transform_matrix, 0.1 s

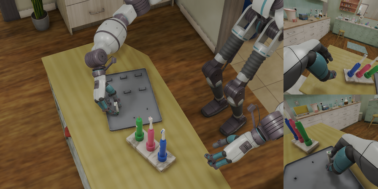R 925 62 38, -30 57 -77, 88 47 0, 12, tips 22 35 153, 24 81 154, 8 54 93. L 810 582 228, 26 -62 -74, -92 -38 0, 39, tips 22 -28 153, 29 -87 155, 6 -88 155. Camera 1483 1081 1537, -36 -52 -77, -81 58 -1
right matrix: -0.362 0.883 -0.298 0.925 0.678 0.469 0.566 0.062 0.640 0.003 -0.768 0.038; gripper: 0.012; thumb: 0.022 0.035 0.153; index: 0.024 0.081 0.154; middle: 0.008 0.054 0.093
left matrix: 0.283 -0.924 0.258 0.810 -0.686 -0.383 -0.619 0.582 0.670 -0.002 -0.742 0.228; gripper: 0.039; thumb: 0.022 -0.028 0.153; index: 0.029 -0.087 0.155; middle: 0.006 -0.088 0.155

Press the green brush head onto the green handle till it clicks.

right matrix: -0.362 0.883 -0.298 0.924 0.677 0.469 0.567 0.062 0.641 0.004 -0.768 0.039; gripper: 0.010; thumb: 0.022 0.038 0.153; index: 0.024 0.079 0.154; middle: 0.008 0.055 0.093
left matrix: 0.283 -0.924 0.258 0.809 -0.686 -0.383 -0.618 0.582 0.670 -0.002 -0.742 0.228; middle: 0.006 -0.087 0.155
